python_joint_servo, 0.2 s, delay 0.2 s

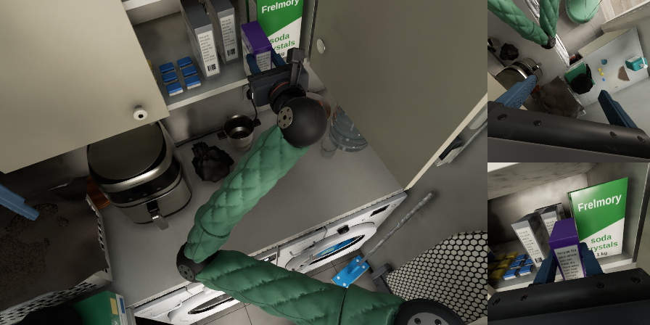R joints 72 -3 32 133 -37 -93 143, 556 -614 1626, 66 -74 -10, -75 -67 0, 39. L joints 154 9 -118 70 -28 103 -128, 639 -73 1791, 0 0 -100, 0 100 0, 110. Torso joints 829. Camera 350 -118 2088, 26 -44 -86, -92 -39 -7
right.servo_j([1.257, -0.058, 0.566, 2.320, -0.641, -1.615, 2.488])
right.gripper.move(0.039)
left.servo_j([2.687, 0.158, -2.056, 1.224, -0.487, 1.799, -2.234])
left.gripper.move(0.110)
torso.move(0.829)

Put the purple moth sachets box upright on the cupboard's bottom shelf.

right.servo_j([1.253, -0.026, 0.616, 2.235, -0.594, -1.541, 2.513])
right.gripper.move(0.035)
left.servo_j([2.688, 0.158, -2.056, 1.224, -0.487, 1.799, -2.233])
